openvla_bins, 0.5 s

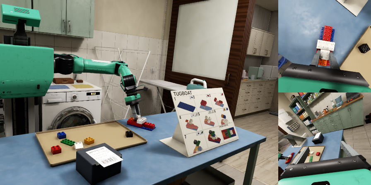R -559 21 695, 87 41 -29, -47 45 -76, 110. L -13 135 1199, 23 97 4, -45 14 -88, 31. Base. Camera 431, 8 -98 -20

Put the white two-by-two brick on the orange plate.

128 128 128 128 128 128 255 128 134 129 128 128 128 48 128 128 128
